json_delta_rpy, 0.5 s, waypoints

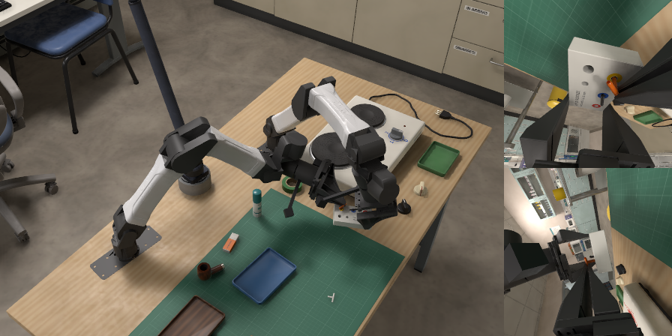R 433 150 127, 92 36 -18, -20 2 -98, 3. L 498 175 98, 25 28 -93, -61 79 7, 56. Camera 966 -694 1212, -51 50 -70, 71 71 -2

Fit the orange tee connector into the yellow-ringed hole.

{"right": {"position": {"x": -0.5, "y": -0.3, "z": -2.9}, "rotation": {"roll": -0.9, "pitch": 0.5, "yaw": 0.2}, "grip": 0.00}, "left": {"position": {"x": 0.2, "y": -0.2, "z": 0.0}, "rotation": {"roll": -0.1, "pitch": 0.0, "yaw": 0.0}, "grip": 0.61}}
